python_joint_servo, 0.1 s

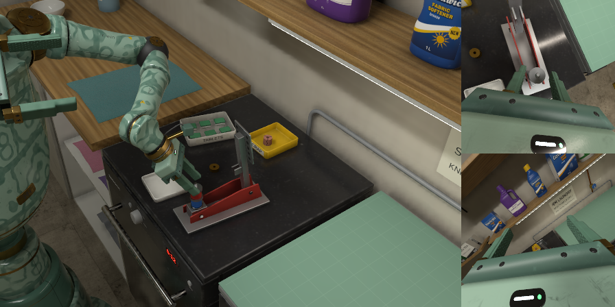R joints 83 47 -31 133 -137 76 41, 427 -109 608, 73 68 -8, 62 -70 -37, 110. L joints 68 45 -89 118 64 -107 -49, 479 216 126, 55 21 -81, 34 -94 -1, 48. Torso joints 413. Base. Camera 878 -618 973, -26 73 -63, 94 35 1
right.servo_j([1.447, 0.829, -0.548, 2.323, -2.383, 1.332, 0.722])
right.gripper.move(0.110)
left.servo_j([1.185, 0.778, -1.549, 2.058, 1.113, -1.866, -0.860])
left.gripper.move(0.048)
torso.move(0.413)
base.move(0.000, 0.000, 0.000)

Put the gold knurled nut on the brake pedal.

left.servo_j([1.218, 0.781, -1.529, 2.079, 1.189, -1.918, -0.838])
